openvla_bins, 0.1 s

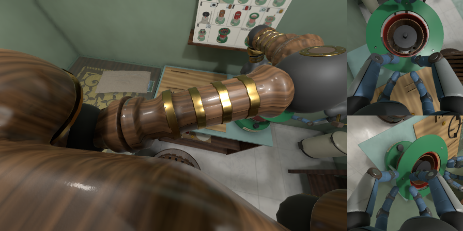R 646 -29 616, -39 10 92, -6 -99 8, 46, tips 0 -37 179, 28 0 176, 0 28 176, -36 -4 178. L 467 -154 675, 39 64 66, 6 70 -71, 50, tips 0 35 179, 35 0 178, 0 -35 179, -35 0 179. Base. Camera 1556, -1 -42 -91

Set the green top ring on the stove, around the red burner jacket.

128 129 131 128 128 128 40 128 128 128 128 128 128 128 128 128 127 128 128 128 130 132 128 128 128 46 128 128 128 128 128 128 128 128 128 128 128 128 128 128 128
